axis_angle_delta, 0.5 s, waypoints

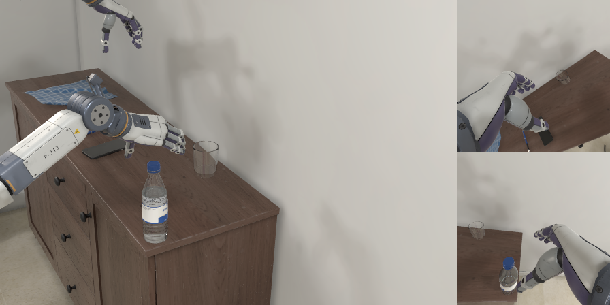R 495 -413 289, 31 40 -86, 93 -31 19, 96, tips 15 -12 123, 21 106 124, 4 106 125, -13 107 122, -28 104 102. L 582 -36 417, 0 0 -100, -100 0 0, 80, tips 15 -2 126, 21 -95 126, 4 -98 125, -12 -98 122, -28 -98 106. Camera -20 -1519 882, 49 75 -44, 85 -53 3

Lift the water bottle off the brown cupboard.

right position: -0.2 0.2 -5.6; rotation: 0.78 -0.44 -0.45 22.8; thumb: 0.0 0.0 0.0
left position: -5.7 -0.5 0.3; rotation: 0.03 1.00 -0.08 0.3; gripper: 7.0; thumb: 0.0 -0.9 0.0; index: 0.0 0.6 0.0; middle: 0.0 0.7 0.0; ring: 0.0 0.6 0.0; little: 0.0 0.5 0.2
